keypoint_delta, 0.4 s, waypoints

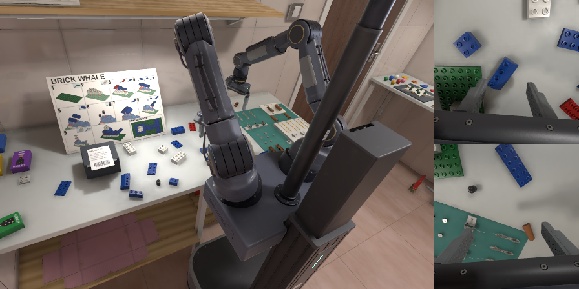R 173 629 1103, 0 100 0, -81 0 59, 103. L 49 683 865, 1 100 1, -77 0 64, 61. Base. Camera 1551, 9 63 77, 99 -13 0

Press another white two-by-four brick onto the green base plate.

R500500500500500500500500500 L354508476504500505494500494 B500500500
